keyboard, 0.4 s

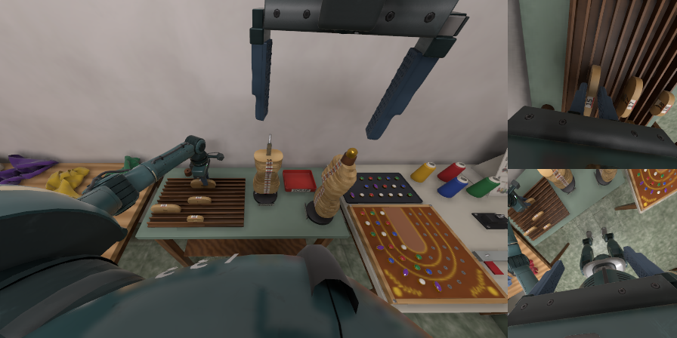R 67 92 170, 0 100 0, 95 0 -32, 110. L -221 602 505, -1 100 0, -1 0 -100, 21. Base. Head 18 46. Camera 1433, 0 72 69, 100 0 0

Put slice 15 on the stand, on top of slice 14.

L> x12
